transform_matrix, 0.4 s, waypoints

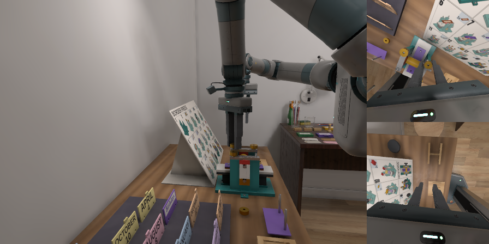R 453 -272 177, 0 1 -100, -100 -8 0, 32. L 434 -2 138, 0 0 -100, 74 -68 0, 30. Camera 281 793 363, 39 -90 -17, -92 -39 -3
right matrix: 0.083 -0.997 0.001 0.453 -0.997 -0.083 0.006 -0.272 -0.006 -0.001 -1.000 0.177; gripper: 0.032
left matrix: 0.675 0.738 -0.005 0.434 0.737 -0.675 -0.004 -0.002 -0.006 -0.001 -1.000 0.138; gripper: 0.030

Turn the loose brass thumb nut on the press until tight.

right matrix: 0.083 -0.997 0.001 0.453 -0.997 -0.083 0.007 -0.273 -0.007 -0.002 -1.000 0.177
left matrix: 0.280 0.960 -0.002 0.435 0.960 -0.280 0.000 -0.002 -0.001 -0.002 -1.000 0.138
